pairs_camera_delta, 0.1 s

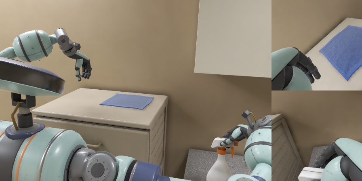R 343 202 1000, -66 60 45, 41 -21 89, 18, tips 15 35 124, 21 68 125, 3 68 125, -12 60 121. L -249 -64 1218, 1 96 28, -47 25 -85, 40, tips 15 -20 124, 21 -74 125, 4 -74 125, -12 -75 122. Camera 1617, 2 -97 -24

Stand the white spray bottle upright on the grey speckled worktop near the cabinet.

R: position x=+0 y=+4 z=+0 rotation rx=+0.0 ry=+0.0 rz=-0.1 grip=-15 thumb thumb_x=+6 thumb_y=+31 thumb_z=-15 index index_x=-1 index_y=-20 index_z=-7 middle middle_x=+1 middle_y=-13 middle_z=-5 ring ring_x=+0 ring_y=+0 ring_z=+0 | L: position x=-1 y=+0 z=+0 grip=+1 thumb thumb_x=+0 thumb_y=+0 thumb_z=+0 index index_x=+0 index_y=+1 index_z=+0 middle middle_x=+0 middle_y=+0 middle_z=+0 ring ring_x=+0 ring_y=+1 ring_z=+0
